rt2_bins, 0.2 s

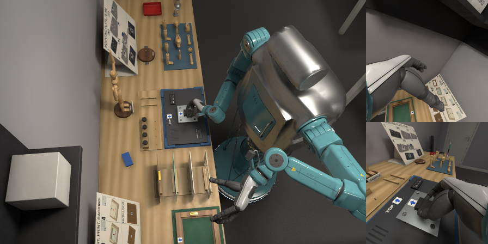R 333 -262 61, 55 -17 -82, -30 -95 0, 18, tips 15 24 124, 15 69 125, 7 45 63. L 510 310 608, 79 -37 -49, -37 -92 11, 96, tips 15 12 123, 21 -106 124, 4 -106 125. Base. Camera 705 472 1591, -19 -40 -90, -92 38 3

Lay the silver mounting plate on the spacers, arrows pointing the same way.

0 128 127 127 127 126 130 247 128 128 128 128 128 128 128 128 128 128 128 128 128 128 128 0 128 128 128 128 128 128 128 128 128 128 128 128
